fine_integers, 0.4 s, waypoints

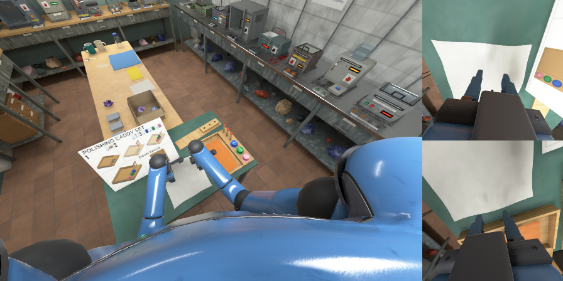R 447 -18 73, 4 -2 -100, 98 19 3, 45. L 408 153 73, 4 -2 -100, 98 19 3, 44. Base. Head -12 57. Camera 99 -15 869, 53 -11 -84, -21 -98 0
44712,-1850,7326,19704,23888,96,4464,40763,15294,7267,19736,23877,134,4386,0,0,0,-2097,9961

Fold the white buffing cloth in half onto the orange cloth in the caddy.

45173,-1068,7171,18619,25313,46,4464,39330,16997,7122,18585,25407,12,4386,1,-4,-1,-2093,9960
